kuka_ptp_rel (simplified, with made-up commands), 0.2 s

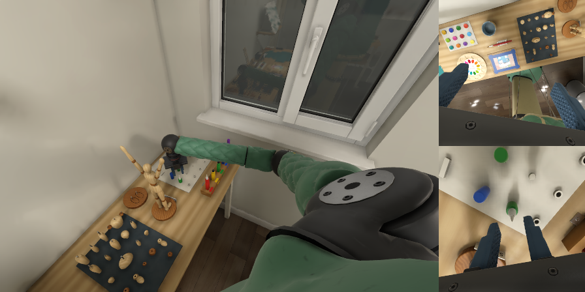R joints 36 38 -51 96 50 -92 59, 744 -239 873, 0 0 -100, -29 -96 0, 32. L joints 145 61 -114 120 123 -99 56, 562 310 1551, 0 0 -100, 0 -100 0, 110. Torso joints 889. Base. Head -37 43. Camera 128 -48 1652, 58 -43 -69, -60 -80 1

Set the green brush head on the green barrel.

R: PTP_REL {A1 -0.55, A2 -0.45, A3 -0.56, A4 -1.52, A5 -0.70, A6 1.57, A7 -0.54}
